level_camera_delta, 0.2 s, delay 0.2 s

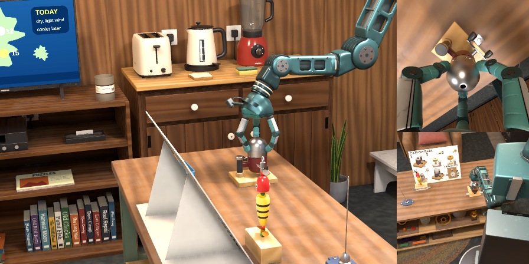R 158 590 1805, -1 100 0, 88 1 48, 52, tips 0 -34 152, 30 17 152, -30 17 152. Base. Camera 697, -1 29 96, 100 3 0

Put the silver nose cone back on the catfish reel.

R500501500500500500498t500499500i501500500m499500500 B500500500
